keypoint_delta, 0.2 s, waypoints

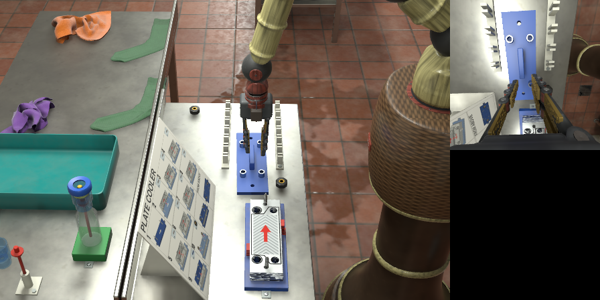R 77 1206 1429, 0 100 -1, 100 -1 -2, 32. Base. Camera 2160, -1 65 76, 100 1 0

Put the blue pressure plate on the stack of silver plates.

R493521534498499502498499503 B500500500
